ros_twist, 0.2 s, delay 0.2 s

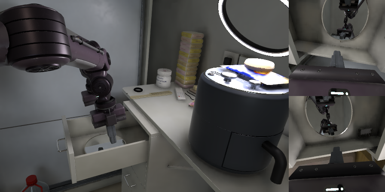R 556 -78 110, 14 -12 -98, 99 0 14, 0. L 557 115 111, 14 12 -98, -99 0 -14, 0. Camera 380 -643 541, 42 82 -40, 90 -43 6

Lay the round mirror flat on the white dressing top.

right_twist: {linear: {x: -0.007, y: -0.002, z: -0.074}, angular: {x: -0.01, y: 0.14, z: 0.00}}
right_gripper: {position: 0.040}
left_twist: {linear: {x: -0.006, y: 0.002, z: -0.071}, angular: {x: 0.00, y: 0.14, z: 0.00}}
left_gripper: {position: 0.040}
